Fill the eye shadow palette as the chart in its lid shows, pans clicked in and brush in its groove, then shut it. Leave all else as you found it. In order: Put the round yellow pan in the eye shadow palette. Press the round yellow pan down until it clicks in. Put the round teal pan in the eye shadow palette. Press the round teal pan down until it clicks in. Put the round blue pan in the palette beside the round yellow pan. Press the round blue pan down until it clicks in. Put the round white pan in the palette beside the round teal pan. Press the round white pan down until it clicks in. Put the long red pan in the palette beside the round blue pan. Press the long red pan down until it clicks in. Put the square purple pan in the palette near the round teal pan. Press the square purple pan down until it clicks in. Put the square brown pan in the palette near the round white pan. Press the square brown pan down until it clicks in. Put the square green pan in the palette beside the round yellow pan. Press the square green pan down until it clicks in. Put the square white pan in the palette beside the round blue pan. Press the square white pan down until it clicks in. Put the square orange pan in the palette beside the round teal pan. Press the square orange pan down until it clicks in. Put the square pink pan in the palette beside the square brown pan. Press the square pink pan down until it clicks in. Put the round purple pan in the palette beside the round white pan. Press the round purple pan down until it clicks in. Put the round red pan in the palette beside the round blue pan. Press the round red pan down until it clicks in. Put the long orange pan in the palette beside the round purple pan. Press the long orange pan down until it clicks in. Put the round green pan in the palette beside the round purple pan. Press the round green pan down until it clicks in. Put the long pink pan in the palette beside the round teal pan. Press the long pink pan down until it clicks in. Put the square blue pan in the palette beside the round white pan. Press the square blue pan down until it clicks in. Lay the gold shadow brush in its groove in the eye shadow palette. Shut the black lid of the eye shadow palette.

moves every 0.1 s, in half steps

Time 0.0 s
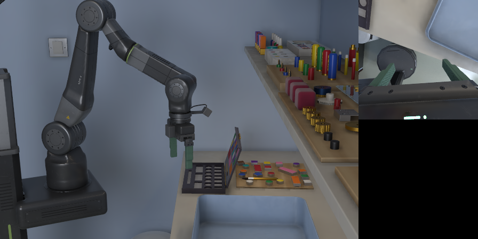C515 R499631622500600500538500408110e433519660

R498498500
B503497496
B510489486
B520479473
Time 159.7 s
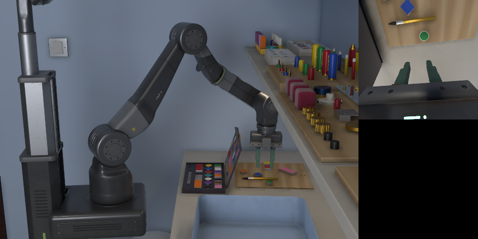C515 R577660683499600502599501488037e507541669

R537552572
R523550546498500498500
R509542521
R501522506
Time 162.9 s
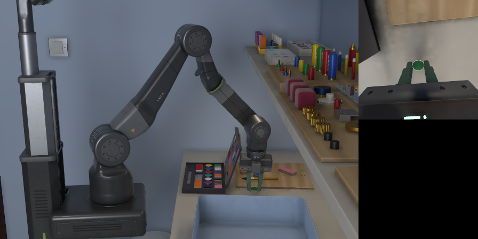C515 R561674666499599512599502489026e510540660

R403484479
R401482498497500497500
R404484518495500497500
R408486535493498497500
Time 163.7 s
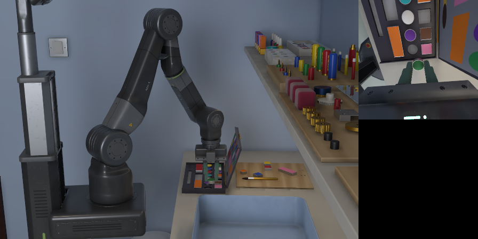C515 R526670681501600502600499491026e486528670

R480520548495498503500
R492526520498498500500
R497518505
hold
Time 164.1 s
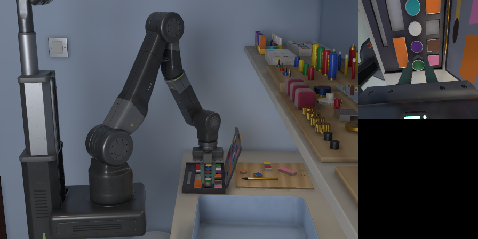C515 R524674686500600500600500492026e487531677

hold
R498506498
R498514500
R500514500
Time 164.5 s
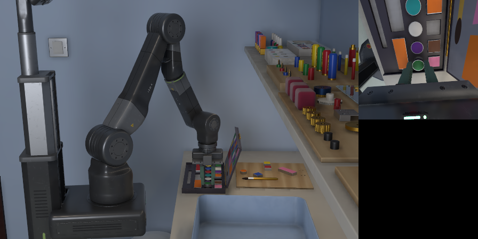C515 R524676686500600500600500492026e488532678

R500510498
R500506498
hold
R498502498
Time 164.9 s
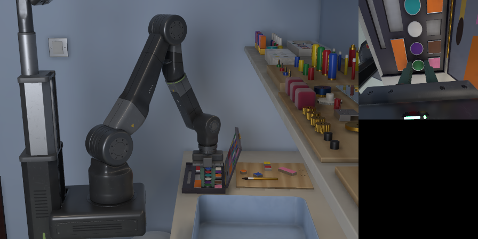C515 R524678686500600500600500492026e490533679

R498500498
hold
hold
R500500498500500500510
R500500498500500500505
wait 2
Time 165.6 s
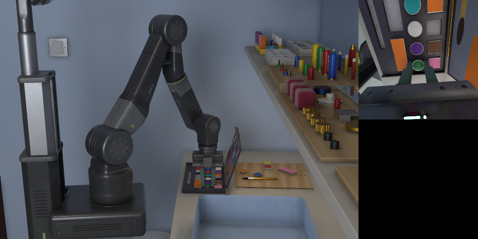C515 R524678686500600500600500492026e490533679

hold
hold
hold
R500492500
R500486500500500500486
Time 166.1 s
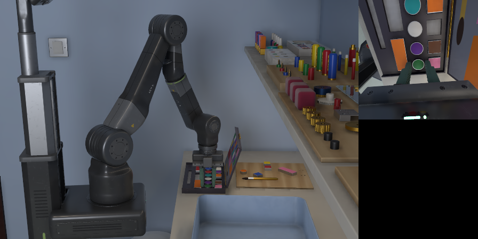C515 R524677686500600500600500492031e489533679

hold
hold
R498504498
R498510498
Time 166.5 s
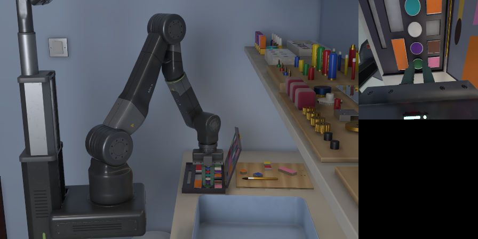C515 R524677687500600500600500492017e489533679

R500512498
R500512498
R500514498
R500516498
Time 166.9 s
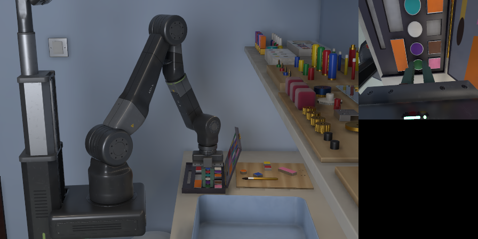C515 R524678686500600500600500493017e490534680

R500518498
hold
hold
R500506498
R498494498
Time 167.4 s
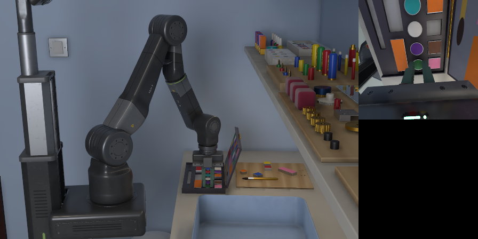C515 R524678686500600500600500492017e490534679

R499474496
R502456489502498498520
R512448462503494497500
R525448437507492496500
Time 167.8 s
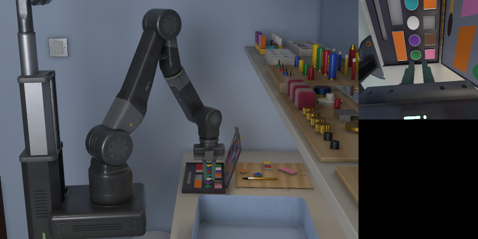C515 R526669681501600502600499495017e485528673

R538452426509488496500
R551458427507484496500
R568464446503482497500
R583470469502480500500
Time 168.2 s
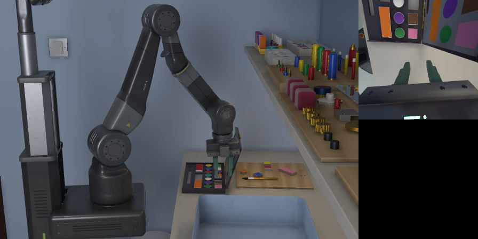C515 R539660668503600508600496508037e485524659

R593474493500480500500
R597478511498480500500
R594482526498478500500
R590486537496478501500
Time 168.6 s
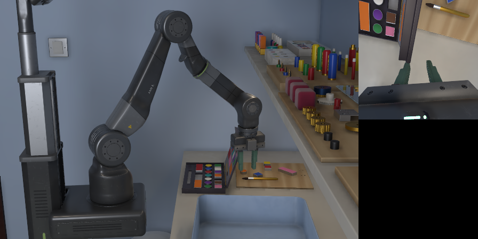C515 R560655671501600507597498524037e494529659

R583494549496480499500
R576502563496482499500
R568512573496484499500
R561518576495484497500
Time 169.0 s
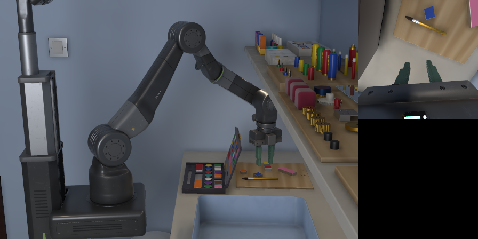C515 R577657685500600503593499537037e505539667

R557520579497484497500
R557518579500484498500
R559516579500486498500
R559514579498486498500
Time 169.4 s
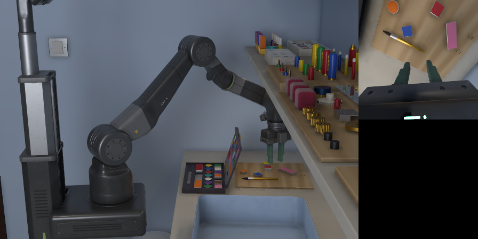C515 R590661703501600501588499548037e514551678

R559516579498484500500
R559518579500484500500
R555522572500486500500
R545526562500488500500
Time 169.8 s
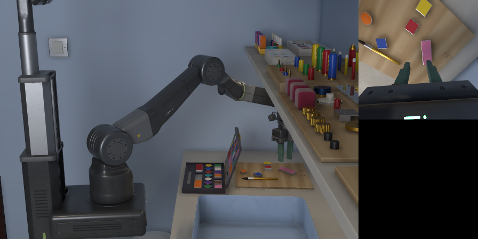C515 R603666720499600500582501558037e522569689

R527532537
R512532516502498498500
R503518503
hold
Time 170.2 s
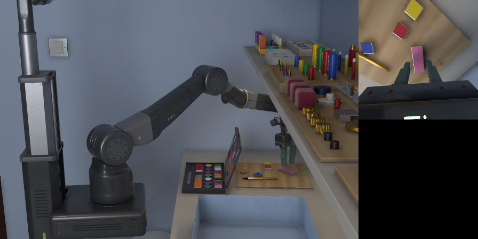C515 R606672724500600500580500560037e525579692

hold
R498512498
R498524498
R498526498
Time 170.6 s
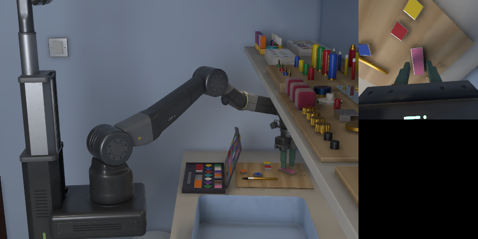C515 R606675724500600500580500559037e526580693

R500520498
R499514496
R497508497
R498502498
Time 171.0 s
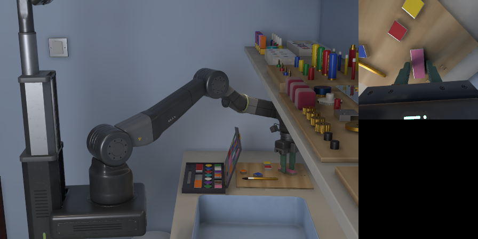C515 R606678724500600500580500559037e526582693

hold
hold
R498496498500500500463
hold
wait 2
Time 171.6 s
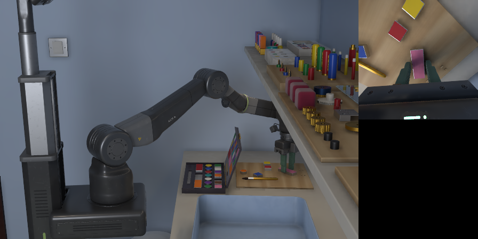C515 R606678724500600500580500559027e526582693

hold
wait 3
R498478500
R493456506
R476452528500506500500
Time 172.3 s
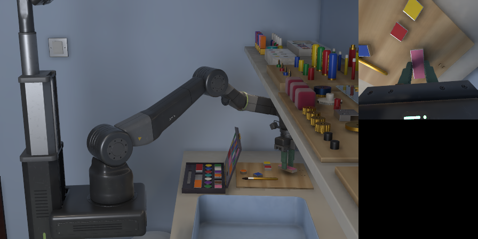C515 R605674725500600500580500559027e525580693

R459464553496512501500
R446476570494514501500
R437486576497516503500
R433490577497518503500
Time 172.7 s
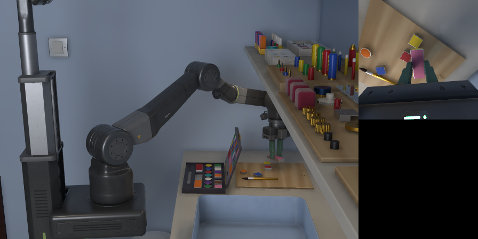C515 R594669739499600497586503550027e518576700

R433492577496518501500
R429494574496516501500
R425496568496516501500
R417492558498516500500
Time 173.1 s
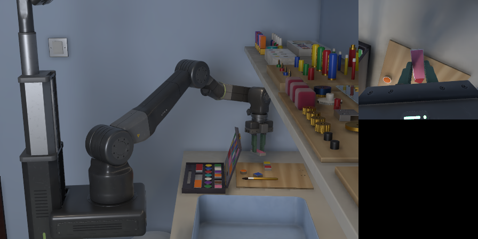C515 R579668756497600494592505539027e509576710

R410490547500516500500
R403488532500516500500
R400488519502516500500
R398488503502516500500
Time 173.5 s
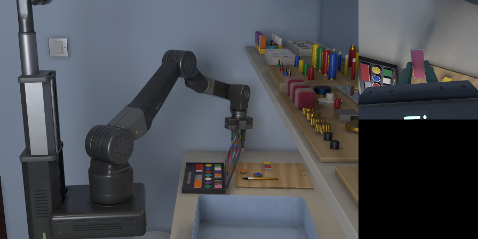C515 R558666764497600494596504527027e497565713

R401490488502516500500
R408492466502516500500
R419496443502516498500
R431500423502516498500
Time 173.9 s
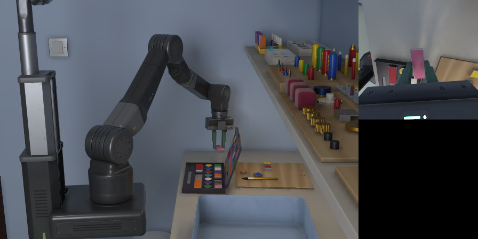C515 R538665757498600496599502514027e486550707

R441504413502514500500
R450506409502514500500
R454508408502514500500
R456510405502512500500
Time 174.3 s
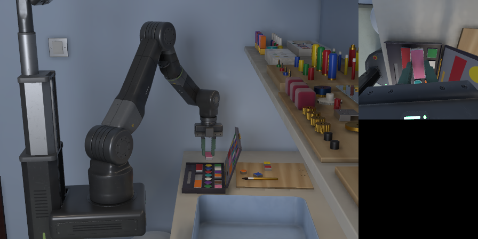C515 R526666738499600498600501503027e480539698

R458512407502512498500
R462514412502512498500
R466516422502512500500
R478522448502508500500
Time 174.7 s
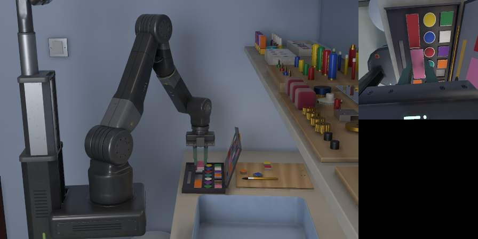C515 R518670719500600500600500494027e478533690

R490528476
R496520493
hold
hold
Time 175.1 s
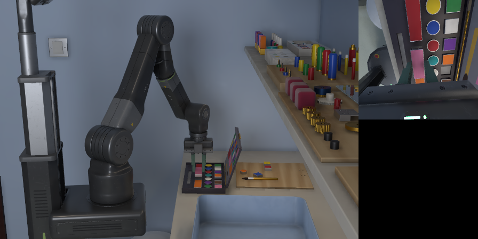C515 R517674716500600500600500493027e479534691

hold
R500498498
hold
R500504498500502500500
R498512500
R498514500
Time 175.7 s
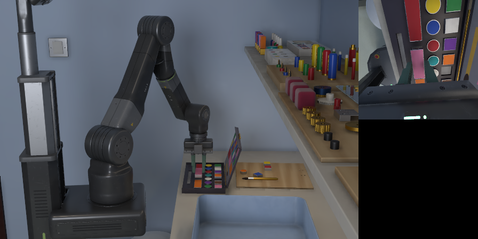C515 R517675716500600500600500492027e480535692

R498512498
R499508496
R500504498
R500502500
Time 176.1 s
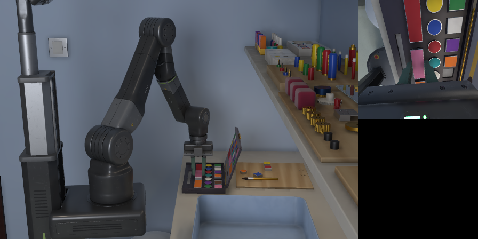C515 R517678716500600500600500492027e481536693

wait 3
R500498498500500500510
R500498498500500500504
hold
hold
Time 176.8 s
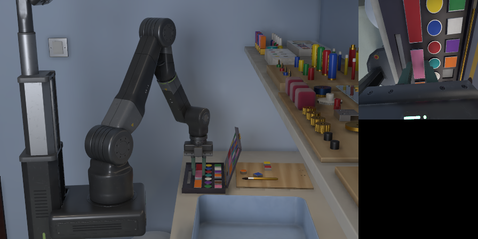C515 R517678716500600500600500492030e481537694

hold
hold
hold
hold
R498496498
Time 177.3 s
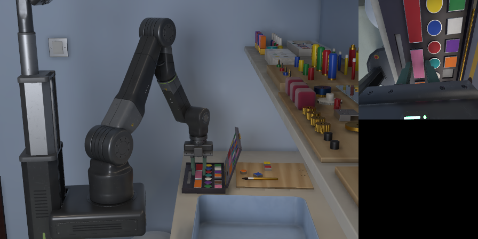C515 R517678716500600500600500492031e481537694

R499490496
R499490496500500500486
R500494498
hold
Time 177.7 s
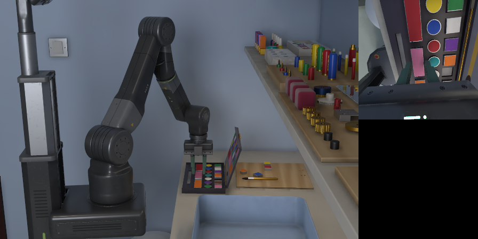C515 R517676716500600500600500492031e480536693

hold
hold
hold
R500502498
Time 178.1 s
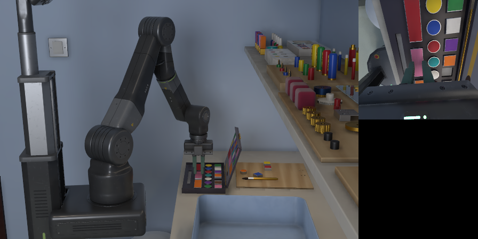C515 R517676716500600500600500492017e480536693

R500508498
R500512498
R498514498
R498514498
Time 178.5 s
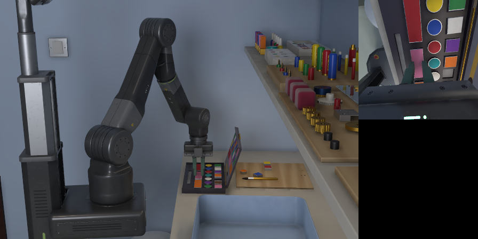C515 R517678716500600500600500492017e481537694

R498518498
R500520498
hold
hold
R500508498
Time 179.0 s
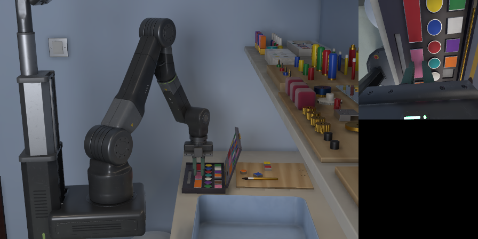C515 R517678716500600500600500492017e481537694

R500494498
R501474494
R503454487500500498520
R511446460502496500500
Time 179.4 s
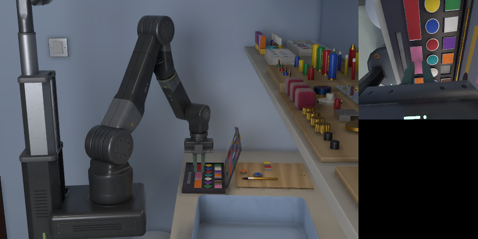C515 R517673714500600500600500492017e479534690

R521446432502490500500
R529450413502488500500
R532456408502488500500
R534462406502486500500
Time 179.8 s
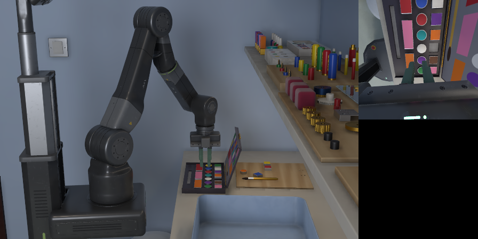C515 R523662697500600502600500500017e478526674

R536464408502486500500
R540468407502486500500
R547470409502486500500
R559476419500484502500
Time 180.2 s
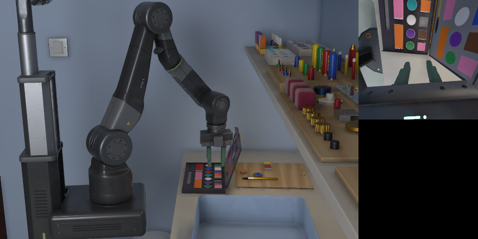C515 R532655677500600504599500511037e478522661

R574482436500484502500
R588492464500484502500
R599500492500482502500
R601504518500480500500
